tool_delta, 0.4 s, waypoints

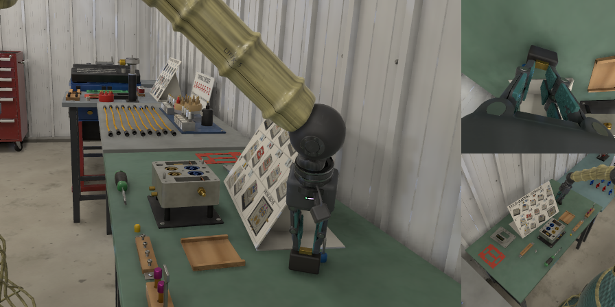R 163 349 753, 9 93 36, -97 0 26, 23. Base. Camera 413, 1 26 97, 100 -6 0

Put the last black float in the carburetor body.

R459621425491500477477 B500500500
